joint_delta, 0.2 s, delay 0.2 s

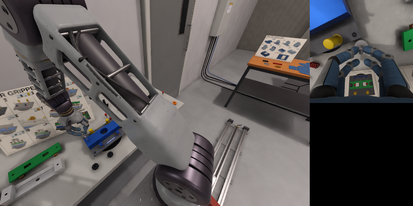R joints -17 39 104 -1 37 -53, 805 160 42, 1 -1 -100, 33 94 0, 9, tips 18 -13 147, 18 13 147, -18 14 146, -18 -12 147. Torso joints 435. Base. Camera 258 129 564, 51 -54 -66, -73 -69 0

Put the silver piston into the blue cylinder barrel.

R500500500500500500499t500499501i500499499m500493500r500508500 B500500500
